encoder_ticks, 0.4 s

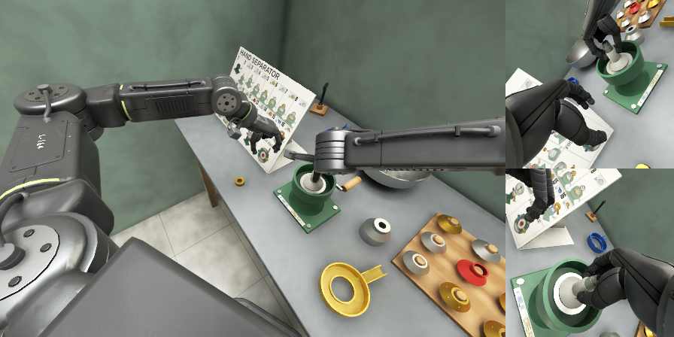R joints 111 8 -120 106 62 -64 107, 498 42 909, 0 1 -100, 100 3 0, 18, tips 12 23 104, 20 54 105, 5 52 105, -8 36 47, -18 35 43. L joints 85 64 -90 112 88 -50 -3, 502 198 923, 0 0 -100, -64 77 0, 46, tips 12 -10 105, 20 -68 105, 5 -69 105, -8 -34 55, -18 -33 50. Torso joints 673. Base. Head 28 50. Camera 122 37 1338, 56 30 -77, 47 -88 0
3306,2144,681,3256,2757,1320,3269,18,12,23,104,20,54,105,5,52,105,-8,36,47,-18,35,43,3015,2780,1026,3319,3052,1485,2011,46,12,-10,105,20,-68,105,5,-69,105,-8,-34,55,-18,-33,50,673,0,0,2048,2365,2622

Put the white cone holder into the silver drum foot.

3294,2152,695,3255,2750,1311,3252,21,13,21,105,20,56,105,5,55,105,-8,36,47,-18,35,43,3014,2780,1025,3319,3051,1486,2011,46,12,-10,105,20,-69,105,5,-69,105,-8,-34,55,-17,-33,50,674,0,0,2048,2365,2622
